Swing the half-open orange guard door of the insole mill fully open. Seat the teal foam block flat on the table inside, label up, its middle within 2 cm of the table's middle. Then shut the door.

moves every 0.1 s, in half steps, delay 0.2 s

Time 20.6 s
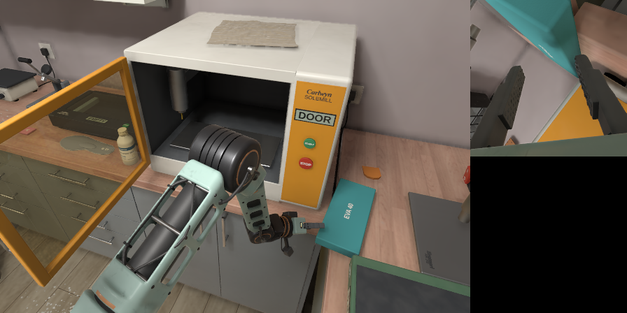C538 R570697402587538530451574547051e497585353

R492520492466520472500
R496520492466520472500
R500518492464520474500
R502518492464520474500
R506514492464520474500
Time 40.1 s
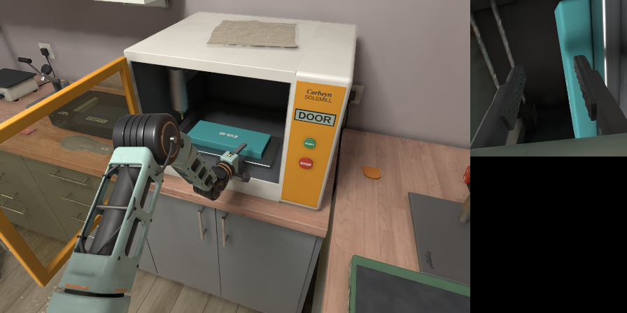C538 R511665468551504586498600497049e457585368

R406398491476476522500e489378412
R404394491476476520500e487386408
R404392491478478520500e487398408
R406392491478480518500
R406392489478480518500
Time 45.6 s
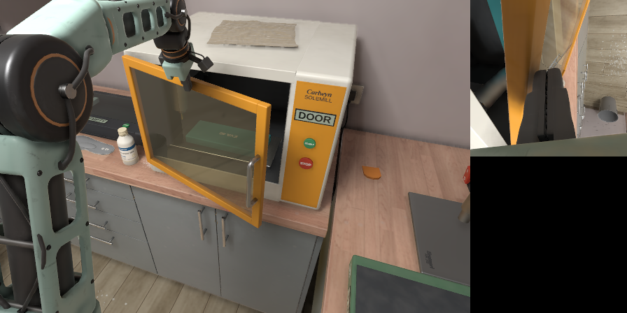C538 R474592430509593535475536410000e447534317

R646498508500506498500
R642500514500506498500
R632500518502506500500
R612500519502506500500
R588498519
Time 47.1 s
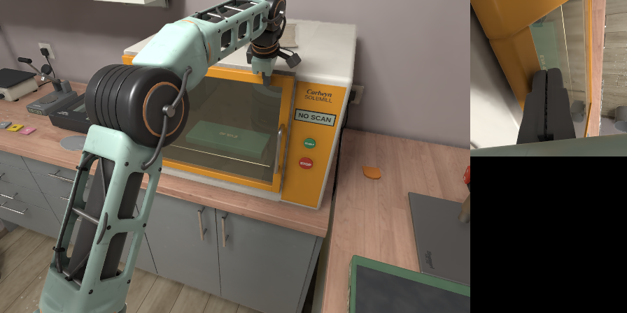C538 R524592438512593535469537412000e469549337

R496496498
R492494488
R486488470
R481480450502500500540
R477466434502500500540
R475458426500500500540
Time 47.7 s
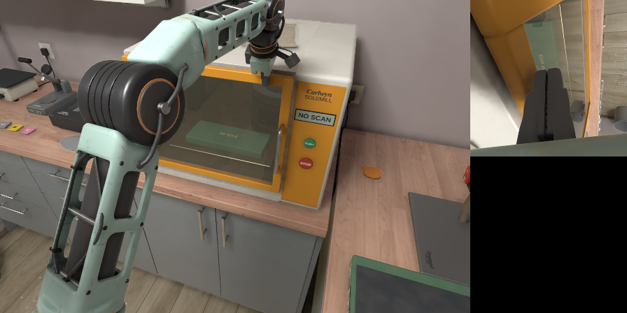C538 R523591436512593535469537412000e468547335

R477452432500500500540
R481452442498500500540
R486460460498500500540
R492470474498500500540
R494482484500500500527
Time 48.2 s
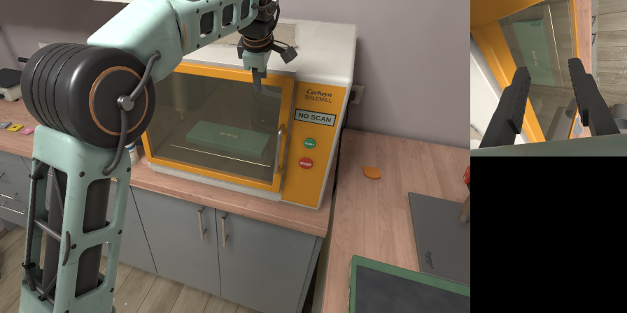C538 R518582422512593536469538413046e462538322

hold
hold
hold
hold
hold
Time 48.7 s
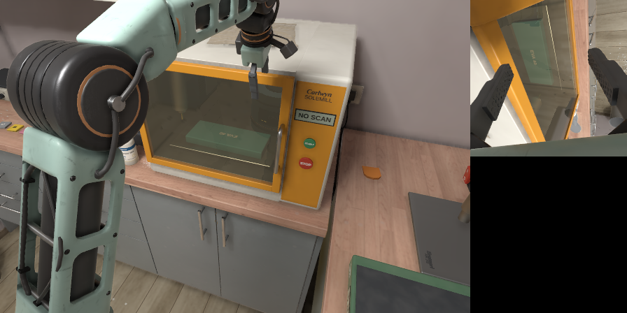C538 R517579420513593535469537413080e461536319

hold
hold
R500500500
hold
hold
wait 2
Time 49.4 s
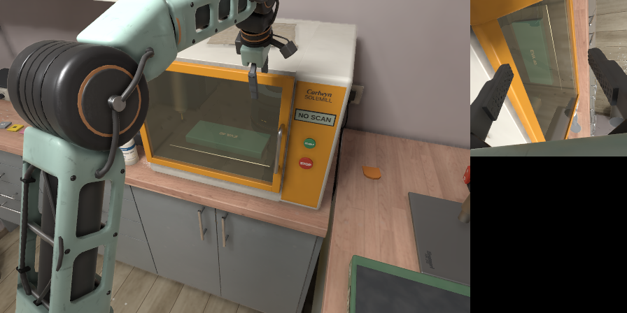C538 R517579420512593535469537413080e461536319

hold
hold
hold
hold
hold
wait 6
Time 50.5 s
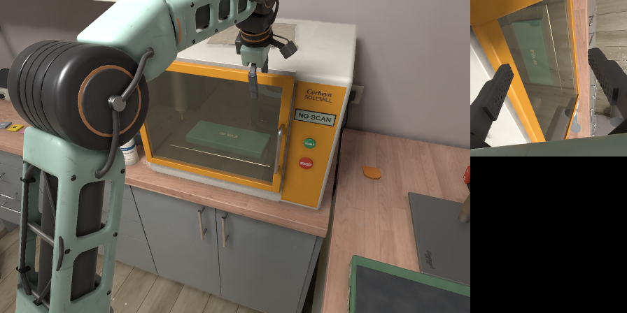C538 R517579420512593535469538413080e461536319

hold
hold
R500498496
hold
hold
hold
R502498498
hold
hold
R498500500
hold
hold
hold
hold
R500498498
done
